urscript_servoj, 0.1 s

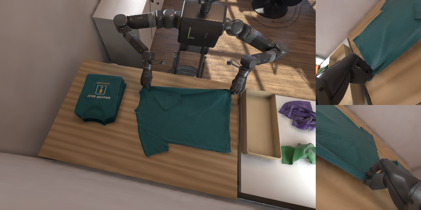R joints 96 76 -103 129 39 -55 68, 461 -282 34, 12 1 -99, 99 7 12, 1, tips 16 36 126, 22 52 126, 9 52 127, -12 47 122, -28 49 109. L joints 49 73 -34 134 62 -82 47, 410 284 90, -5 1 -100, -99 10 5, 0, tips 14 -42 124, 21 -55 127, 4 -54 126, -13 -47 121, -28 -49 109. Torso joints 209. Base. Camera 1037 -83 1070, -39 -9 -92, -21 98 -1
servoj([1.6709, 1.3182, -1.7996, 2.2568, 0.6845, -0.9685, 1.1824]) # right
rq_move(253) # right
set_thumb([0.016, 0.036, 0.126]) # right
set_index([0.022, 0.052, 0.126]) # right
set_middle([0.009, 0.052, 0.127]) # right
set_ring([-0.012, 0.047, 0.122]) # right
set_little([-0.028, 0.049, 0.109]) # right
servoj([0.8551, 1.2731, -0.6011, 2.3358, 1.0771, -1.4255, 0.8160]) # left
rq_move(255) # left
set_thumb([0.014, -0.042, 0.124]) # left
set_index([0.021, -0.055, 0.127]) # left
set_middle([0.004, -0.054, 0.126]) # left
set_ring([-0.013, -0.047, 0.121]) # left
set_little([-0.028, -0.049, 0.109]) # left
set_torso([0.209])
set_base([0.000, 0.000, 0.0000])

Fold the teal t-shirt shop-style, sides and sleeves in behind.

servoj([1.6618, 1.3382, -1.8012, 2.2588, 0.6699, -0.9456, 1.1813]) # right
rq_move(255) # right
set_thumb([0.020, 0.078, 0.104]) # right
set_index([0.018, 0.028, 0.114]) # right
set_middle([0.005, 0.038, 0.119]) # right
servoj([0.8283, 1.2887, -0.6077, 2.3504, 1.0642, -1.4062, 0.8274]) # left
set_thumb([0.020, -0.079, 0.104]) # left
set_index([0.019, -0.032, 0.116]) # left
set_middle([0.005, -0.043, 0.120]) # left
